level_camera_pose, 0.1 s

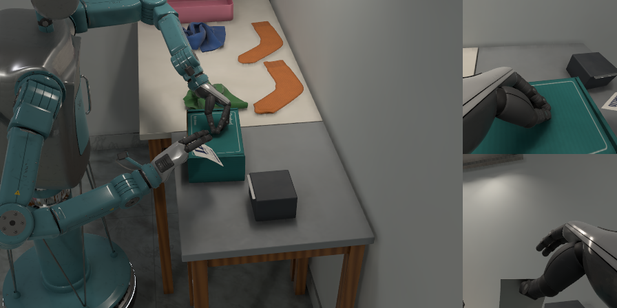R -89 920 1265, 60 17 78, 60 -75 -29, 61, tips 15 9 124, 21 85 125, 4 86 125. L -45 1015 1459, -7 70 -71, -96 -24 -14, 0, tips 15 -40 124, 21 -51 126, 5 -46 122. Base. Camera 1119, 0 60 80, 100 0 0
R478730566560517578560425471061t500500500i500500500m500500500 L489754615493570429404476486000t500500500i500500500m500500500 B500500500

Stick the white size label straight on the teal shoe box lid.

R478730566560517578560425471062t500499500 L497754614t500497499i500503499m500494503
